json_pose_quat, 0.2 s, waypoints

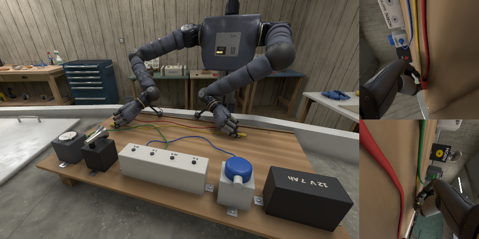R 579 -412 11, 23 -82 -53, 96 27 0, 3, tips 15 33 124, 16 57 126, 7 44 71, -10 40 63, -21 39 57. L 474 118 10, -4 85 -53, -100 -5 0, 1, tips 15 -36 124, 15 -62 125, 7 -44 73, -10 -40 65, -22 -39 59. Camera 1082 103 374, -82 -33 -46, -36 93 -2
{"right": {"position": [0.579, -0.412, 0.011], "rotation": [0.388, 0.527, 0.697, -0.293], "gripper": 0.003, "thumb": [0.015, 0.033, 0.124], "index": [0.016, 0.057, 0.126], "middle": [0.007, 0.044, 0.071], "ring": [-0.010, 0.040, 0.063], "little": [-0.021, 0.039, 0.057]}, "left": {"position": [0.474, 0.118, 0.010], "rotation": [0.335, -0.634, 0.602, 0.351], "gripper": 0.001, "thumb": [0.015, -0.036, 0.124], "index": [0.015, -0.062, 0.125], "middle": [0.007, -0.044, 0.073], "ring": [-0.010, -0.040, 0.065], "little": [-0.022, -0.039, 0.059]}}

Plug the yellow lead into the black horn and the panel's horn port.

{"right": {"position": [0.579, -0.412, 0.009], "rotation": [0.382, 0.528, 0.700, -0.291], "gripper": 0.000, "thumb": [0.017, 0.048, 0.119], "index": [0.019, 0.040, 0.119], "middle": [0.007, 0.044, 0.068], "ring": [-0.010, 0.040, 0.061], "little": [-0.020, 0.039, 0.055]}, "left": {"rotation": [0.331, -0.635, 0.604, 0.350], "thumb": [0.016, -0.052, 0.119], "index": [0.018, -0.045, 0.120], "middle": [0.007, -0.043, 0.071], "ring": [-0.010, -0.040, 0.063], "little": [-0.021, -0.039, 0.057]}}
